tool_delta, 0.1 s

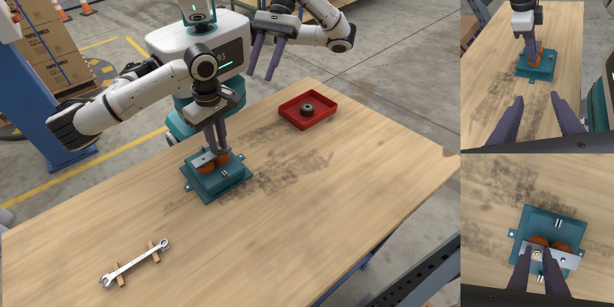R -86 510 494, 0 100 1, -74 1 -67, 21. L 46 401 677, -39 75 -53, -81 0 59, 52. Camera 1488, -7 74 67, 99 10 0

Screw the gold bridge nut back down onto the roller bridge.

R500500500499500451479 L500500500
